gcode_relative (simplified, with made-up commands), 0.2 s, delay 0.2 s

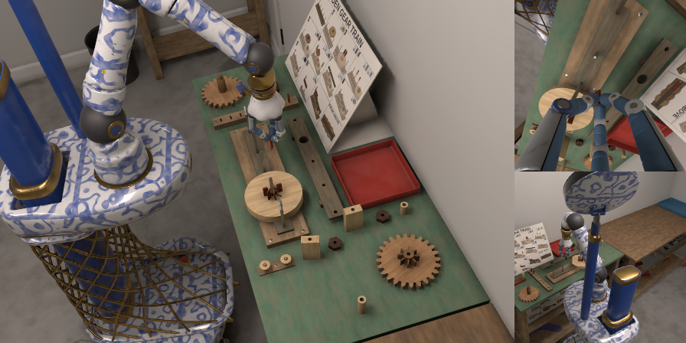R 460 -2 971, 0 0 -100, 99 17 0, 3, tips 0 -10 146, 7 4 146, -9 5 147. Base. Camera 488 -1097 2092, -5 66 -75, 99 -8 -13

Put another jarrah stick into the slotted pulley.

G91 G1 X-0.5 Y-36.3 Z-6.2 A0.0 B0.1 C-4.5 S0.0
